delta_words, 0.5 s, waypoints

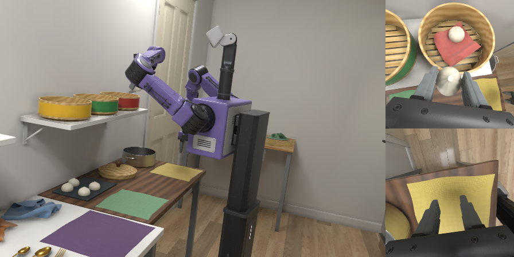R 12 549 2179, 0 100 0, 95 0 -30, 40. L -277 157 1853, -45 83 31, 58 1 82, 47. Base. Camera 1457, 2 18 98, 99 -11 0

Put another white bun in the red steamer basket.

R right 0 tipaway 0 L left 66 down 31 away 57 tipaway 1 cw 2 close 1
